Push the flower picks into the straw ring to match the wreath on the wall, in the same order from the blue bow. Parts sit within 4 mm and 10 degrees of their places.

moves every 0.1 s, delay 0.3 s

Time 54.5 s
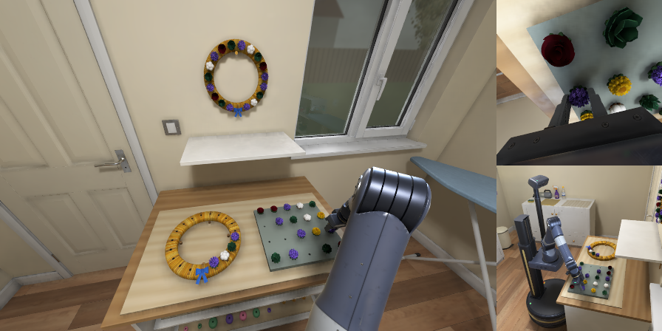C530 R597663380494594533402500483035e563552308 E490530

R499471499
R495461500
R482459499
R466466499
R454480499
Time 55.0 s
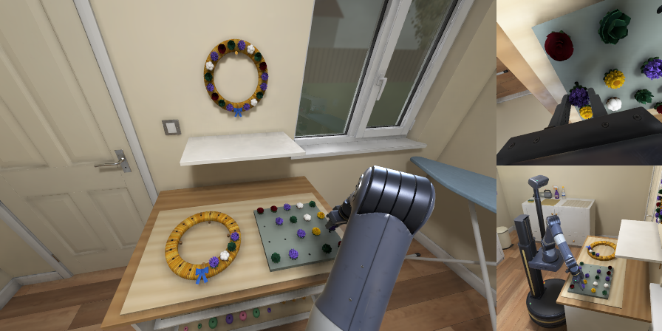C530 R597659380494594533402500483035e561550305 E490530

R448492499
R445498499
R444499499
R445499499
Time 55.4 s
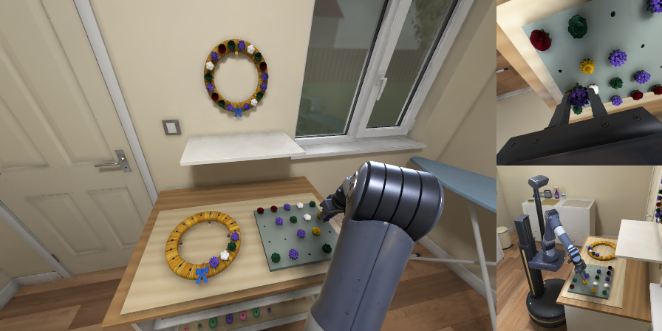C530 R584643380494594533401500483035e551543298 E490530

R445500500
R445500500
R445500499
R444499499
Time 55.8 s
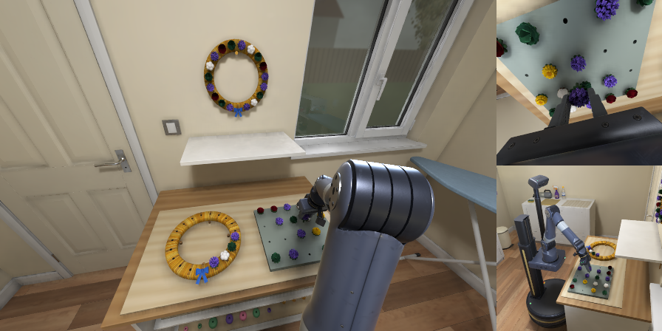C530 R560642380494594533401500483035e541540293 E490530

R445499499
R445500499
R446500499
R445500500
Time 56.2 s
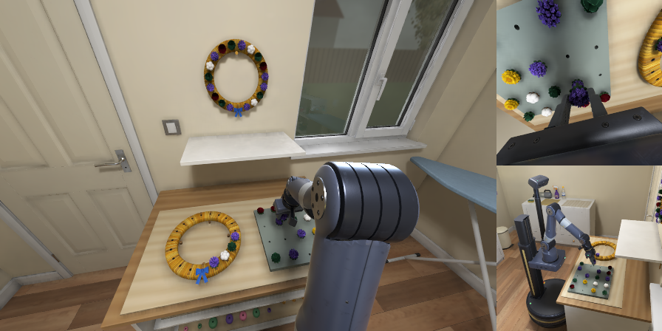C530 R536642381495594534401500483035e534538291 E490530

R445500500
R445500500
R448502499
R457509499
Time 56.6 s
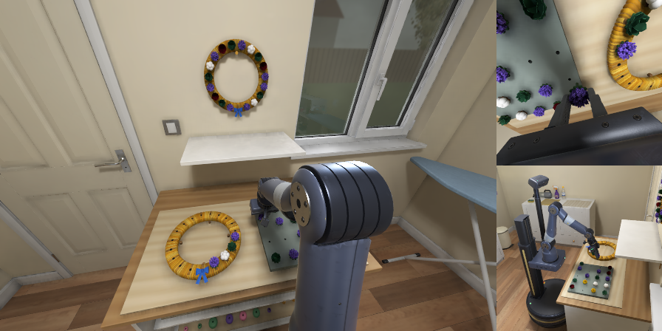C530 R512642381494594534402500483035e527539292 E490530

R468515499
R483515500
R494511500500500500500
R500506499
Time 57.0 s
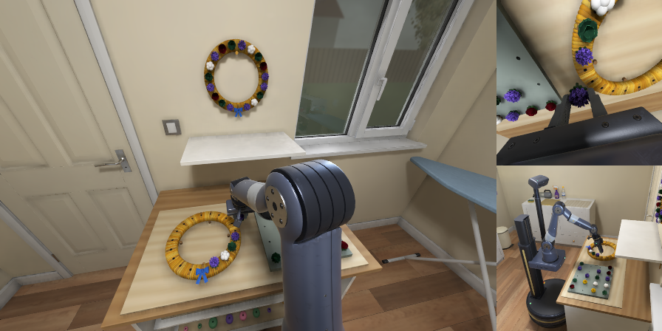C530 R489644381494594534402500483035e519541296 E490530

R501502499
hold
hold
hold
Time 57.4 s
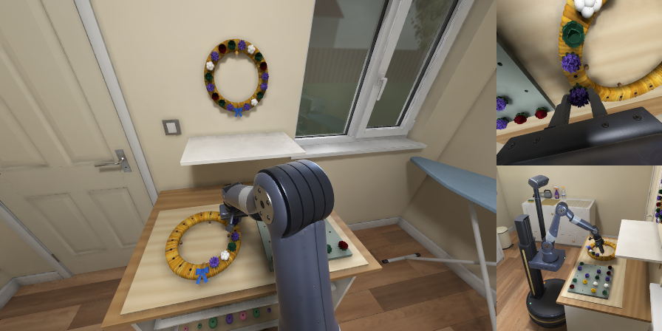C530 R484649381494594534402500483035e516543299 E490530

hold
R502499500
hold
hold
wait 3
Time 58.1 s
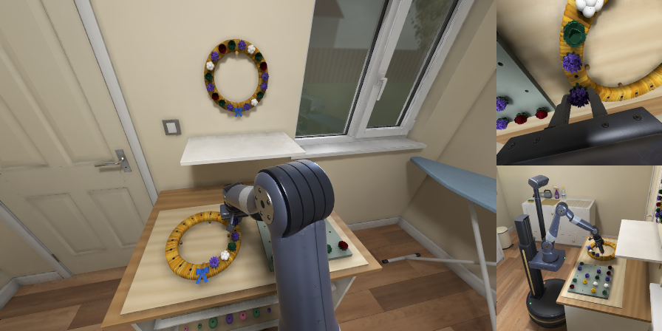C530 R485649381494594534402500483035e516543299 E490530

hold
R500506500
R500512500
R500514500
R501513499
R501513499
R501513499
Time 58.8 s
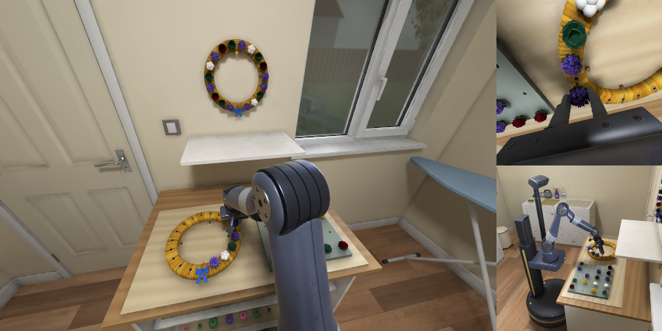C530 R485652381494594534402500483035e515544301 E490530

R501514500
R501518499
R501519499
R501518499
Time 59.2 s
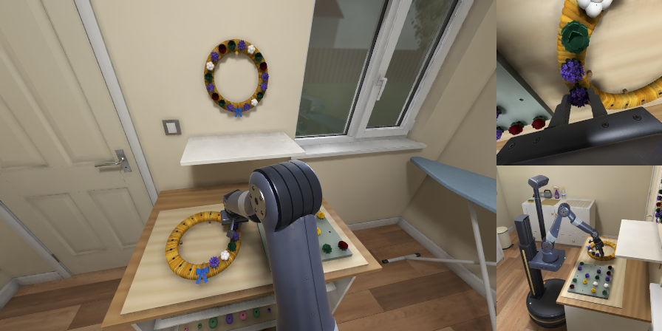C530 R485657381494594534402500483035e514545304 E490530

hold
hold
hold
R501504499
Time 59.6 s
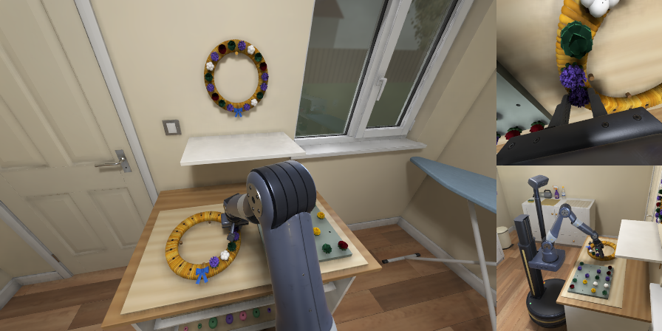C530 R485662381494594535402500483035e513547306 E490530

R501500499498500500512
R501499499
R500498499
hold
R501498499
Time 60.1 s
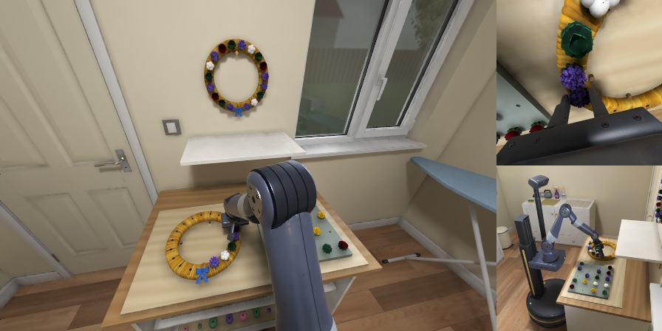C530 R485661381494594534402500482037e513547306 E490530

R501494500
R501488500
R503477501
R508469504501500500507
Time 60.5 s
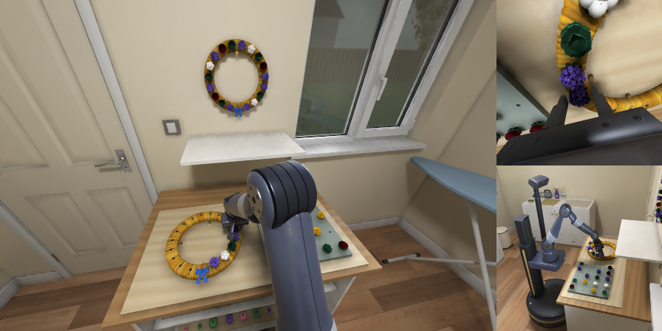C530 R485661381494594533402500483047e513547305 E490530

R521473513
R534482521
R542491526
R543497526
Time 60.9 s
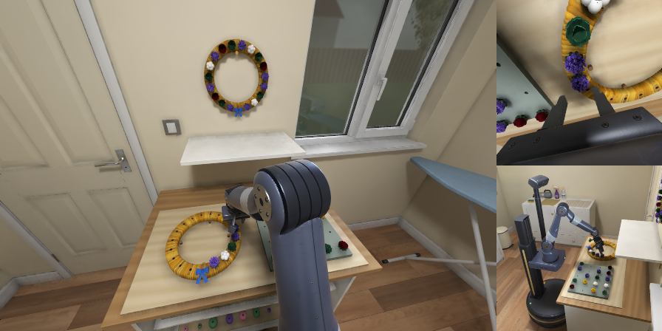C530 R487651383494594534402500482054e516544301 E490530

R543499527
R543500527
R543500527
R543500527
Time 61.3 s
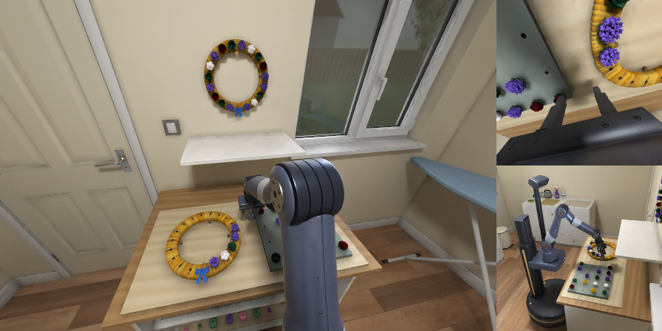C530 R502647392494594534402500482054e522544304 E490530

R542502525
R539505524
R531511519
R522515513
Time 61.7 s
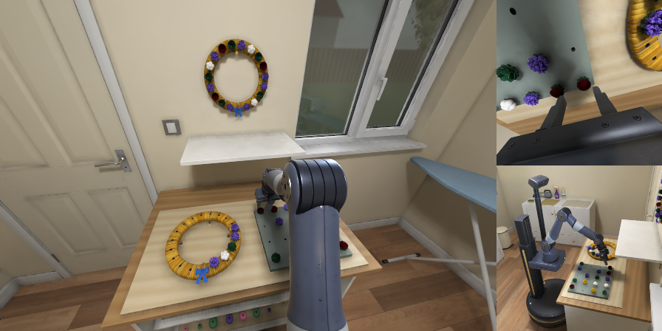C530 R523648405494594534402500482054e529548311 E490530

R511515506
R504510502
R501505500
hold
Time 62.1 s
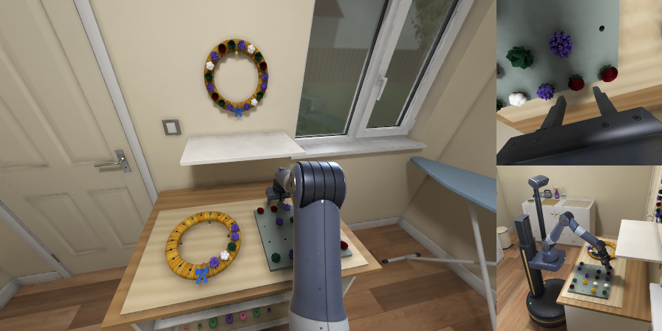C530 R535653412494594534402500483054e534553319 E490530

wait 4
R499499499
hold
hold
hold
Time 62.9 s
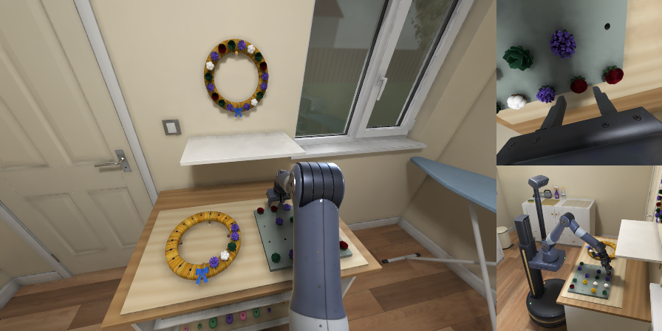C530 R536655413494594534402500483054e535555321 E490530

R499504500
R498508500
R499513500
R500514500500500500491
R500513499
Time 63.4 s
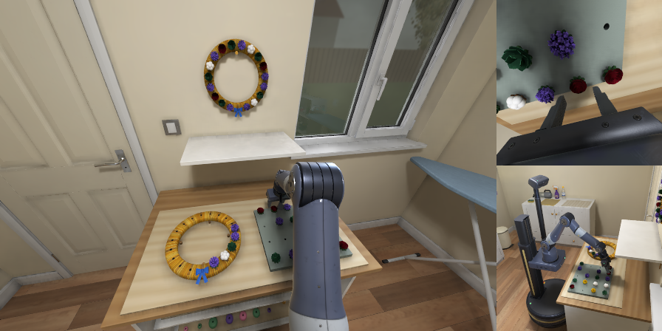C530 R535656413494594534402500483054e535555321 E490530

R500510499
hold
hold
R501499499500500500491
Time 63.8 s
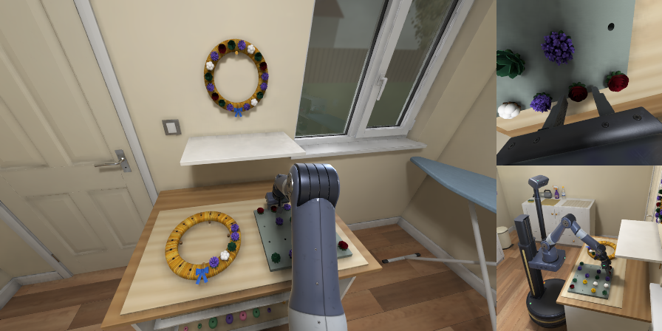C530 R535662413494594534402500483045e534557324 E490530

hold
R500499499500500500491
hold
R500499499500500500491
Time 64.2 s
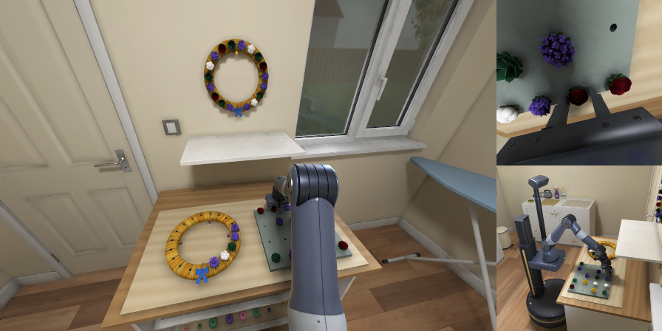C530 R535663413494594534402500483041e534558325 E490530

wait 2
R500494499
R500486499
R500472499
R498463498
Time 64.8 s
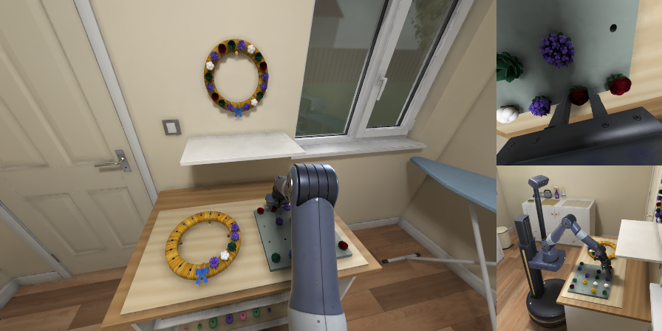C530 R535663413494594533402500483035e534558325 E490530

R487460494
R474463488
R462476483
R454489480
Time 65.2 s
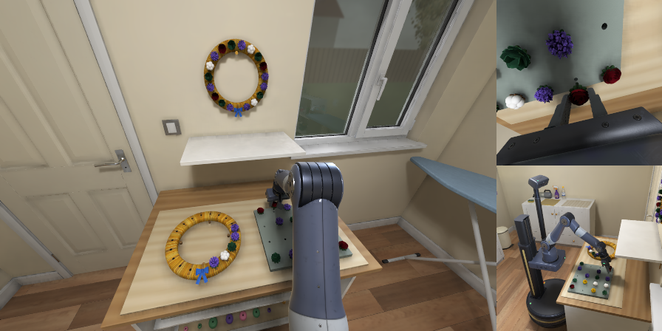C530 R534653413494594534402500483035e534554320 E490530

R451497480
R452499480
R452499479
R452500479
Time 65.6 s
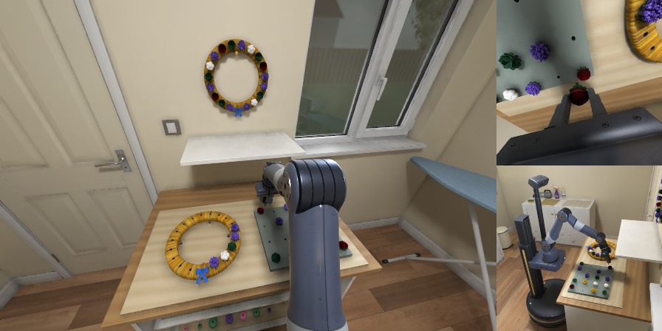C530 R519642407495594534401501483035e528548312 E490530

R452501480
R455503481
R463509484
R474515488
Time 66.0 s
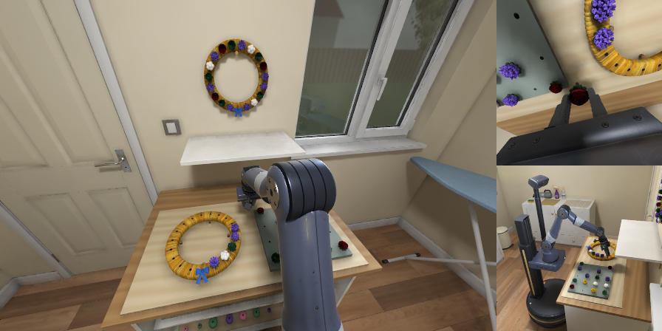C530 R498642398495594534401501483035e520546306 E490530

R486515493
R495511497
R499506499
hold
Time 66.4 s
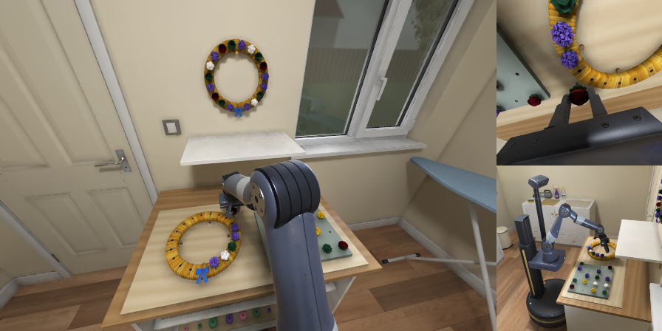C530 R483645392495594534401501483035e514546305 E490530

hold
hold
hold
R502499500
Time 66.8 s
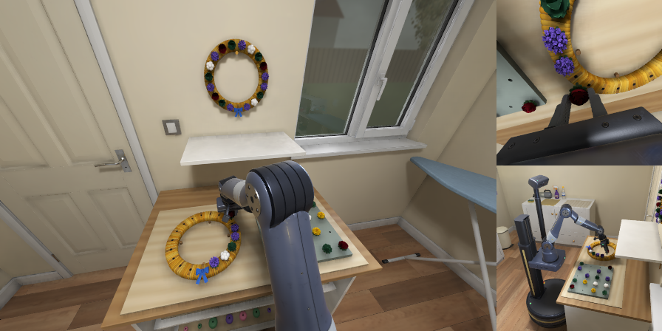C530 R480649391494594534402500483035e512547306 E490530

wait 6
R500506500
R500512500
R501514500
R501513500
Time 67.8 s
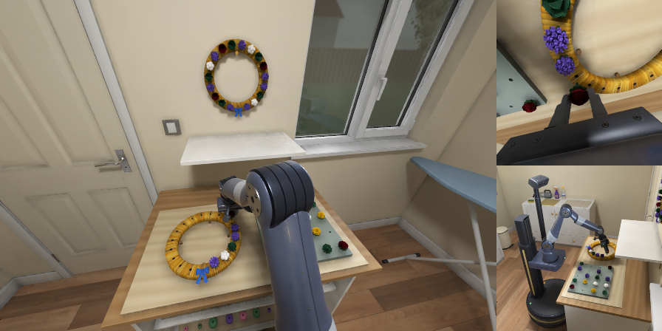C530 R480649391494594534402500483035e512547306 E490530

R501513500
R501513499
R501515499
R501517499
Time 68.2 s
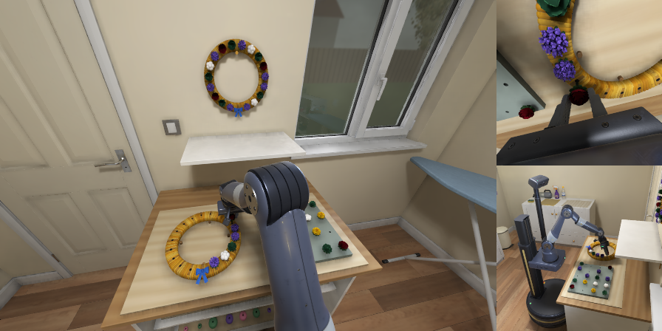C530 R480655392494594534402500483035e511549309 E490530

R501517499
R501513499
R501510499
hold
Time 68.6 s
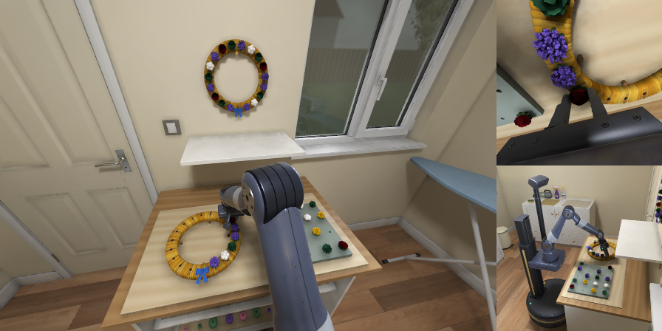C530 R480660392494594534402500483035e510551312 E490530

hold
R501504499
R501499499498500500512
R501498499
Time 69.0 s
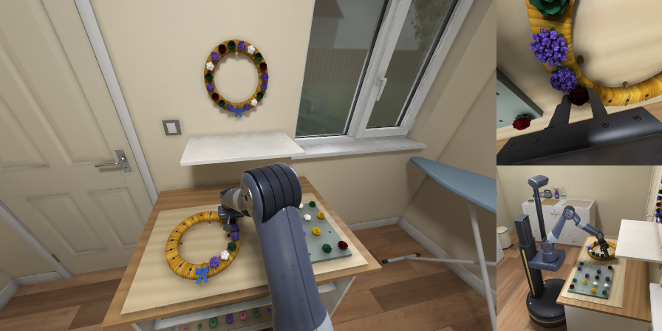C530 R480661392494593535402500483035e510552313 E490530

hold
hold
R500498499
R500493499
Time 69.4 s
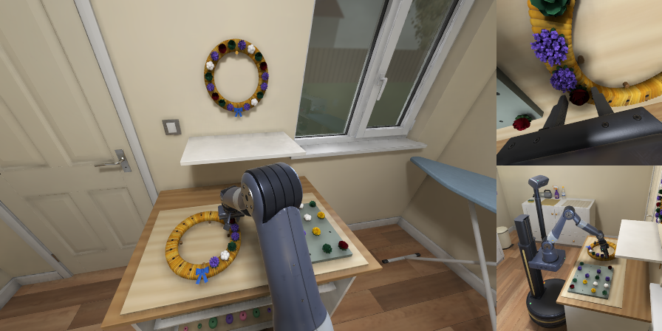C530 R480661392494594533402500483047e510551312 E490530

R501485500
R507474501
R515468503
R530474507
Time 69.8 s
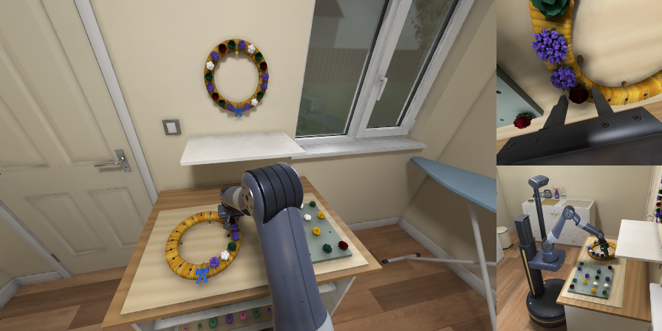C530 R480659392494594533402500483047e510551312 E490530

R544485512500499500507
R551494515
R552498515500499500500
R552500515
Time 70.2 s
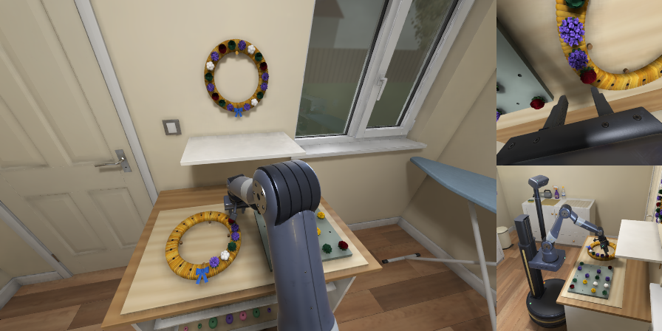C530 R489648394494594533402500482047e515547307 E490530

R552500514501499500500
R552500514
R552499514
R552499515500499499500
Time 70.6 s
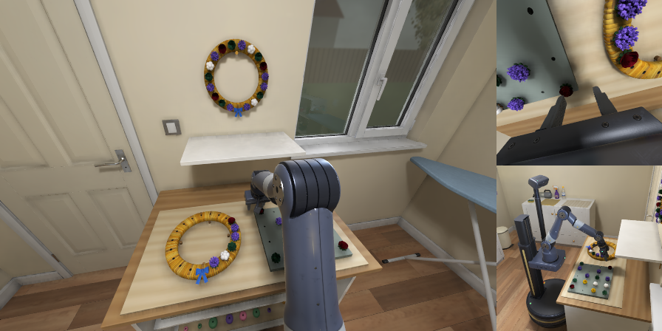C530 R512647401493594533402500481054e524547309 E490530

R551499515
R551499515500499500500
R552500514
R552500514
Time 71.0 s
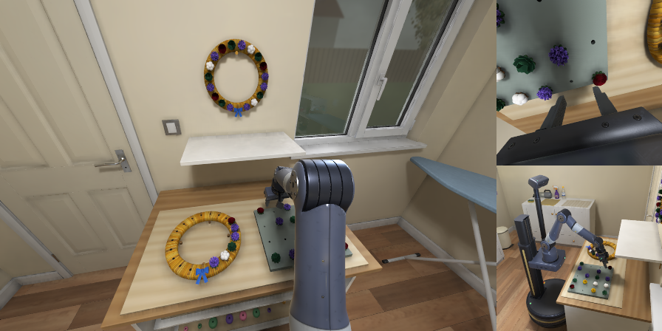C530 R534647407493594533402500479054e533549313 E490530

R553499515501499500500
R553499515
R552500514500499499500
R550501514
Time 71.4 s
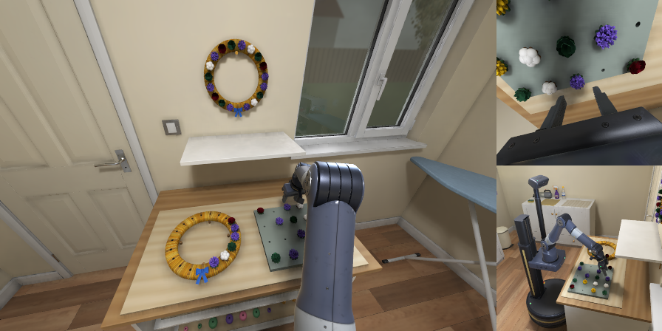C530 R554647412492594533402500479054e543554319 E490530

R548504514500499500500
R540510511
R529516508
R515515504
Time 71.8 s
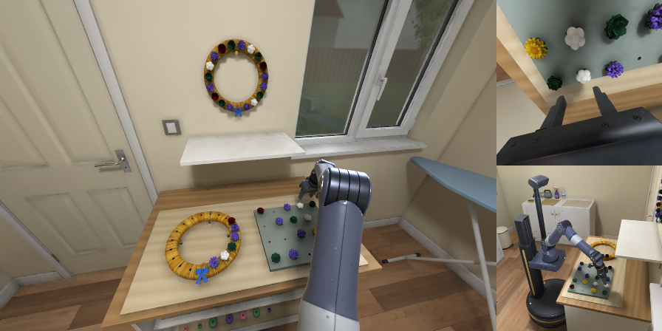C530 R579648419492594533403500477054e554562325 E490530

R506512501
R501505500
hold
hold
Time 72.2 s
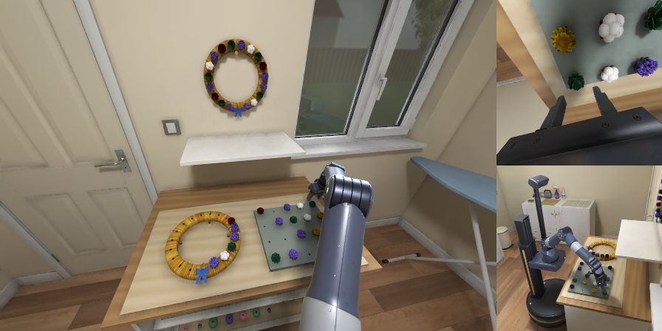C530 R590654422491594533403499476054e561571330 E490530

hold
hold
R499499498
R498499498
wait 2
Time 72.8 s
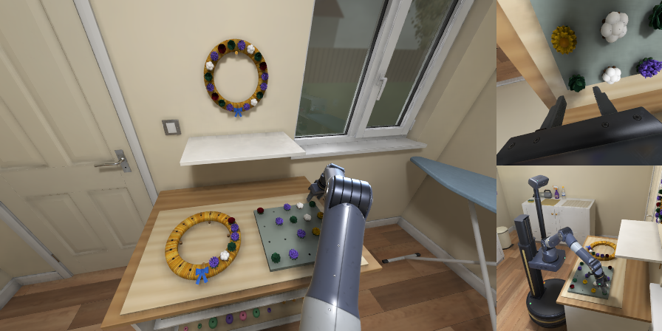C530 R590655423492594533403500476054e561571330 E490530

hold
R500503499
R501508498
R501513498
R500515499500500500491
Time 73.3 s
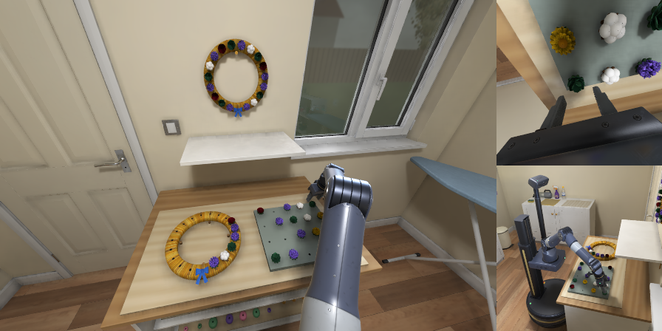C530 R589655422492594533403500476054e561571330 E490530

R500514499
R500509499
R500504499
hold
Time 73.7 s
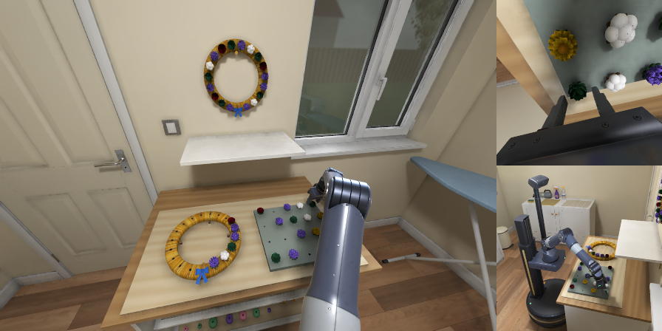C530 R589661422491594533403499476045e562573331 E490530

hold
R500499499501500500491
hold
hold
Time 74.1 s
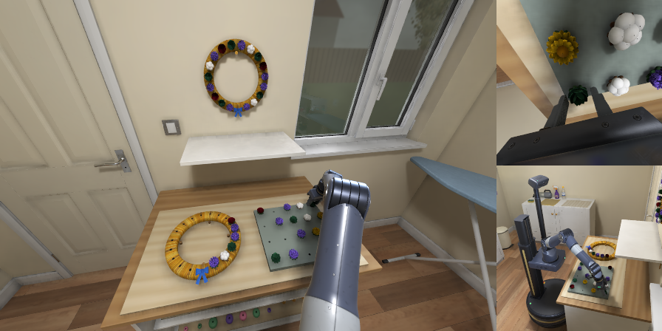C530 R590663422492594533403500476045e562574332 E490530

R500499499500500500491
hold
R500499499500500500491
hold
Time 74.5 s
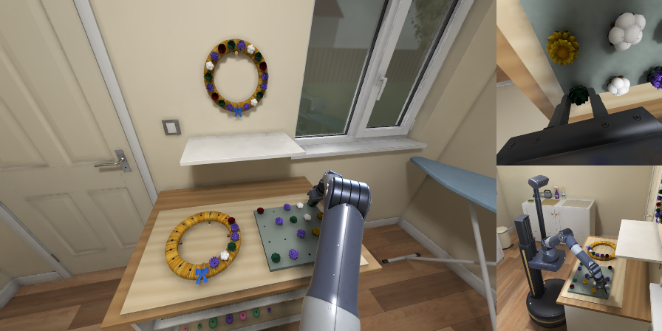C530 R590663422492594533403500476036e562574332 E490530

hold
R499493499
R499485499
R499472499
R497461499
R484458496
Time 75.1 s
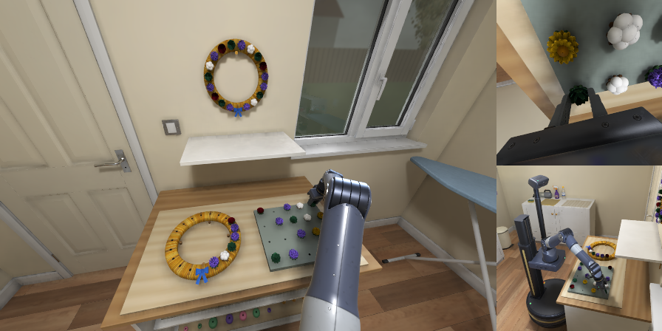C530 R589662422491594533403500476035e562573332 E490530

R469463493
R457478490
R450490489
R448497489
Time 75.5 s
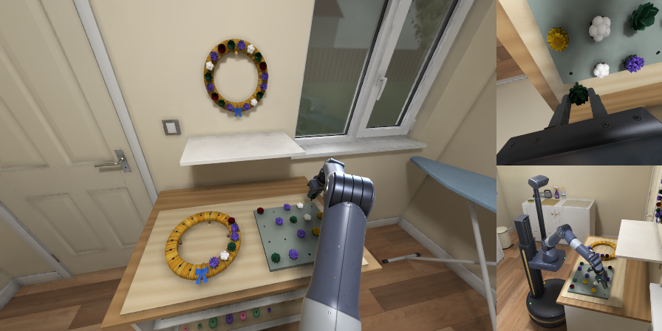C530 R587648422492594534403500476035e559567328 E490530

R446498488
R447499488
R448499488
R447500488
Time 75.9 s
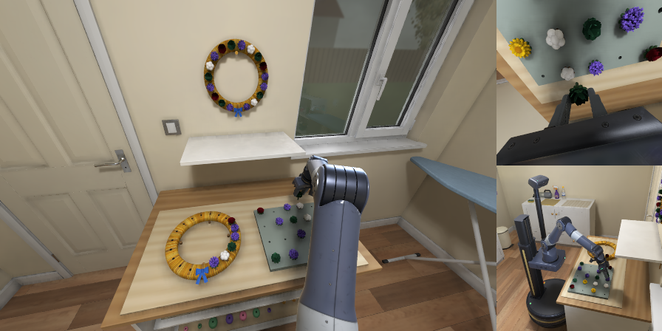C530 R566642418492594534403500476035e548557322 E490530

R447500488
R448499489
R447499489
R448499489499500500500
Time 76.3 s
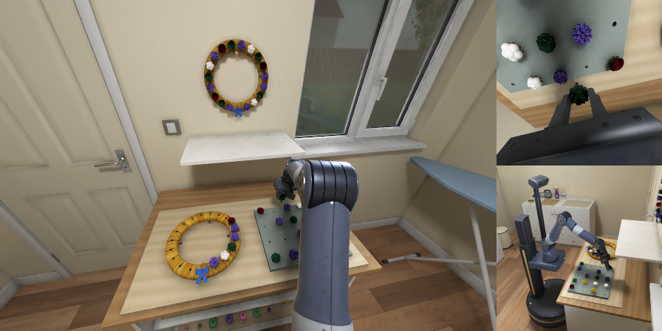C530 R541642413492594534403500476035e538552317 E490530

R448500488
R448499488
R447499488
R447499489
